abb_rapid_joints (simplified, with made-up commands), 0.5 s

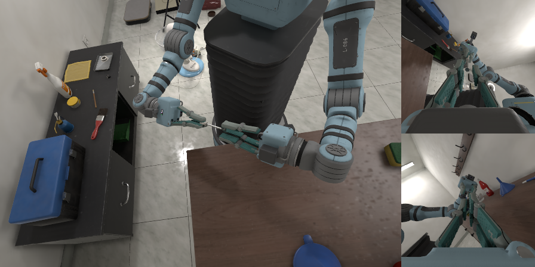R joints 46 -7 34 97 -94 126, 469 72 166, -14 97 22, 69 25 -68, 4. L joints 32 30 82 105 -92 3, 455 165 189, 14 -97 -22, -36 -26 90, 18. Torso joints 312. Camera 663 315 661, -29 -38 -88, -62 77 -13
T_ROB_R: MoveAbsJ [46.5,-7.0,34.2,97.5,-94.1,125.7], v10, fine, tool0;
T_ROB_R: g_MoveTo 3.7;
T_ROB_L: MoveAbsJ [32.2,29.8,82.4,104.5,-92.1,2.7], v10, fine, tool0;
T_ROB_L: g_MoveTo 18.4;
Set_torso [312.1];

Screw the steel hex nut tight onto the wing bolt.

T_ROB_R: g_MoveTo 0.1;
T_ROB_L: MoveAbsJ [32.6,29.7,82.2,104.1,-92.3,63.9], v10, fine, tool0;
